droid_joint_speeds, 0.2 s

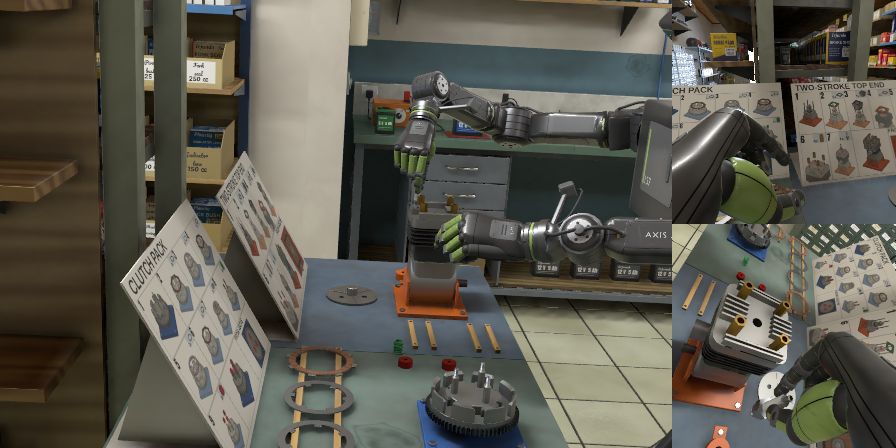R joints 81 33 -62 78 96 -79 -31, 557 -112 226, 1 0 -100, 30 95 0, 1, tips 15 35 124, 16 57 125, 7 44 65, -10 42 58, -22 41 52. L joints 56 83 -67 110 48 -3 73, 539 305 216, 46 -63 -63, -86 -15 -48, 15, tips 15 -26 124, 15 -68 125, 6 -43 74, -10 -40 66, -21 -39 60. Torso joints 458. Base. Camera 733 1591 611, 0 -96 -27, -100 -1 5

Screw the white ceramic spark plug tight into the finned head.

[0.35, -0.37, 0.14, -0.51, 0.33, -0.57, -0.58, 1.00, 0.000, 0.000, 0.000, 0.000, 0.000, 0.000, 0.000, 0.000, 0.000, 0.000, 0.000, 0.000, 0.000, 0.000, 0.000, 0.00, 0.00, 0.00, 0.00, 0.00, 0.00, 0.00, 0.84, 0.000, 0.000, 0.000, 0.000, 0.000, 0.000, 0.000, 0.000, 0.000, 0.000, 0.000, 0.000, 0.000, 0.000, 0.000, 0.000, 0.000, 0.000, 0.00]
